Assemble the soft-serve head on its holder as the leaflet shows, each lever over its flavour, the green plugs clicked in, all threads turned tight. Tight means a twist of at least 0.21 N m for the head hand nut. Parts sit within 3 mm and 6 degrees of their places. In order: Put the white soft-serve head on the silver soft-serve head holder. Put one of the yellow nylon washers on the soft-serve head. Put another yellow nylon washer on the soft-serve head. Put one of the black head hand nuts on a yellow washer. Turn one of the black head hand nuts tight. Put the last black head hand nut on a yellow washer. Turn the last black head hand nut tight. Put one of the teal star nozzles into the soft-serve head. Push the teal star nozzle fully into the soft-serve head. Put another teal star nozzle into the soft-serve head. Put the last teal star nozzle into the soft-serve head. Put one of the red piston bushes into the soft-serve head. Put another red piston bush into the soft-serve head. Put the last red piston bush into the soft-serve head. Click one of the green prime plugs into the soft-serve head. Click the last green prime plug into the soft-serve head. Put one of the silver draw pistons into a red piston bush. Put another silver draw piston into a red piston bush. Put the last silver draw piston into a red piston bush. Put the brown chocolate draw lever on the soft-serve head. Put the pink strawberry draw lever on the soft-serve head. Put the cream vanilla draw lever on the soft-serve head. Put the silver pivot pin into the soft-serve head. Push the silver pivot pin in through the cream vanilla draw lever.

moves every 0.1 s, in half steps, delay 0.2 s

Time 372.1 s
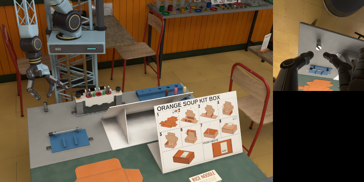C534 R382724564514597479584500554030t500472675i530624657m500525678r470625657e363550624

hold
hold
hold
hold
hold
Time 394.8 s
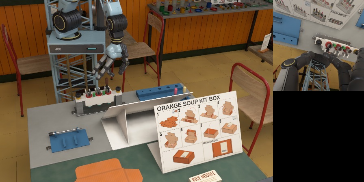C534 R484697587499600498420497441026t500474675i530624658m500524678r470624657e437542650

R569516509500464500500
R571516509500464500500
R571516509500464498500
R569516509500464498500
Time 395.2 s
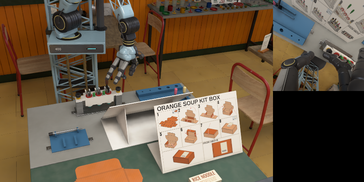C534 R500701589499600498439498421026t500474675i530625657m500524678r470624657e445546647

R569514509500464498500
R571516509502464500500
R569516509502464500500
R569516509500464498500
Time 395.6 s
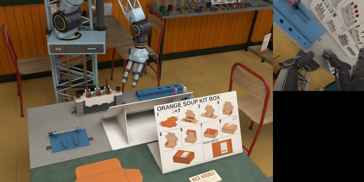C534 R515704592499600499463498407026t500474675i530625657m500524678r470624657e453551643

R569514511500464498500
R569514511500464498500
R569516509500464498500
R571516509500464498500
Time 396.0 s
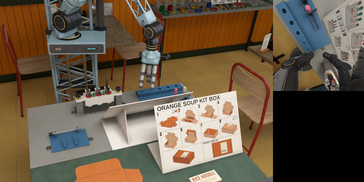C534 R531708594499600499490499401026t500474675i530625657m500524678r470624657e461556639

R572516507500464498500
R569516509500464500500
R569516509500464500500
R571514509500464498500
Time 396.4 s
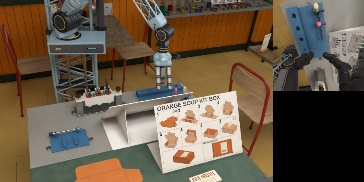C534 R546711596499600499517499402026t500474675i530625657m500524678r470624657e469564635

R571516509500464498500
R568516508500464498500
R561518509500468498500
R542522504500478498500
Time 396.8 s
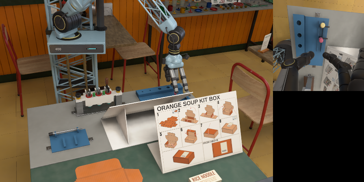C534 R561715598499600500544500410026t500474675i530625657m500524678r470624657e477572632

R522524503500488498500
R506518499
R500508500
R498502500
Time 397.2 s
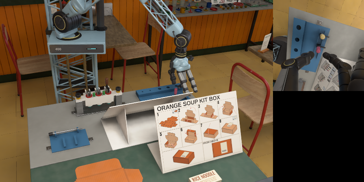C534 R568719599500600500553500415026t500474675i530625657m500524678r470624657e481578630

hold
R498500500
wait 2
R498510500
R496522499
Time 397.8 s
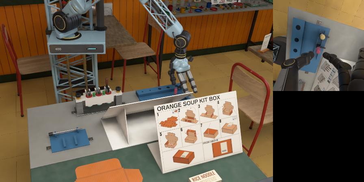C534 R567720599500600500553500415026t500474675i530625657m500524678r470624657e481578630

R496530499
R498528500
R498526502
R498522500
